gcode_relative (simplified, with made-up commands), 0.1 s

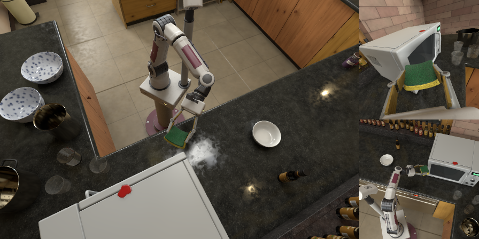R 453 420 1272, 93 3 -36, 3 -100 0, 82. Camera 715 559 2050, -38 -20 -90, -51 86 3

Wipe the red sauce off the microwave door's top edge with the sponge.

G91 G1 X17.2 Y-10.7 Z17.4 A-0.1 B-0.5 C1.2 S81.4
